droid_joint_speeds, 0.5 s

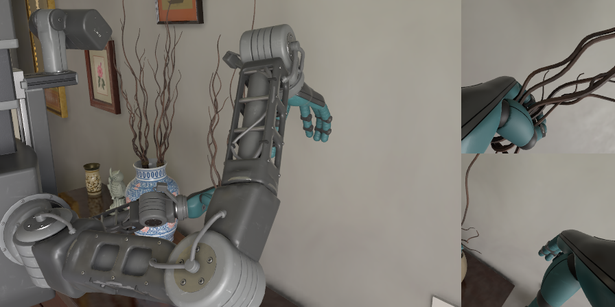R joints 104 75 -56 105 97 -93 30, 460 -351 1502, 6 19 -98, 99 14 9, 96, tips 15 -12 123, 21 106 124, 4 106 125, -13 107 122. L joints 26 23 -45 116 -10 -32 118, 556 -59 1254, 36 -93 -12, -92 -33 -21, 0, tips 18 -43 121, 21 -55 123, 5 -43 119, -12 -50 120. Torso joints 591. Base. Camera -188 -1050 1775, 56 77 -30, 80 -59 -3

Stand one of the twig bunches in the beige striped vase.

[0.00, 0.00, 0.00, 0.00, 0.00, 0.00, 0.00, 0.00, 0.000, 0.000, 0.000, 0.000, 0.000, 0.000, 0.000, 0.000, 0.000, 0.000, 0.000, 0.000, 0.00, 0.00, 0.00, 0.00, 0.00, 0.00, 0.00, 0.07, -0.005, 0.119, 0.001, -0.001, -0.103, 0.000, -0.002, -0.103, 0.014, -0.001, -0.095, 0.002, 0.000, 0.000, 0.000, 0.000]
